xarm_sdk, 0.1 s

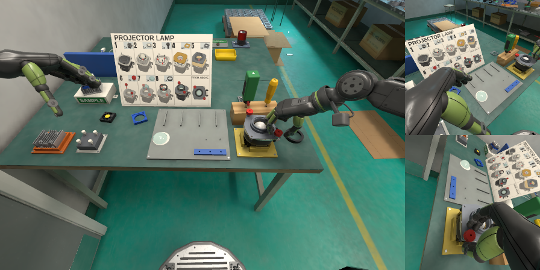R 461 -256 120, -1 0 -100, 45 89 -1, 31, tips 15 24 124, 24 70 126, 7 70 125, -10 40 66, -21 39 59. L 440 292 288, -21 -53 -82, -93 36 1, 96, tips 15 12 123, 21 -106 124, 4 -106 125, -13 -107 122, -28 -104 102. Base. Head -1 51. Camera 98 -1 554, 63 -1 -78, -2 -100 0
right.set_servo_cartesian([460.9, -255.6, 120.1, -179.5, -0.5, 153.3])
right.set_gripper_position(271)
right.move_thumb(14.9, 24.3, 124.3)
right.move_index(24.1, 69.7, 125.6)
right.move_middle(6.7, 70.0, 125.1)
right.move_ring(-9.9, 40.0, 66.1)
right.move_little(-21.2, 39.1, 59.4)
left.set_servo_cartesian([440.1, 291.7, 287.9, 179.5, -35.2, -110.9])
left.set_gripper_position(850)
left.move_thumb(15.0, 12.0, 123.1)
left.move_index(21.1, -105.7, 124.2)
left.move_middle(4.0, -106.2, 125.3)
left.move_ring(-12.6, -106.9, 121.5)
left.move_little(-28.1, -104.4, 102.2)
base.move(0.0, 0.0, 0.0)
head.move(-0.9, 50.8)

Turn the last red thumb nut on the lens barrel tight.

right.set_servo_cartesian([461.1, -255.6, 120.0, -179.5, -0.6, 177.3])
right.set_gripper_position(270)
right.move_thumb(15.0, 24.4, 124.3)
right.move_index(23.9, 69.7, 124.8)
right.move_middle(6.6, 70.3, 125.0)
right.move_ring(-10.0, 40.2, 65.7)
right.move_little(-20.6, 39.2, 58.9)
left.set_servo_cartesian([440.2, 291.8, 287.6, 179.5, -35.2, -110.9])
base.move(0.1, 0.1, 0.0)
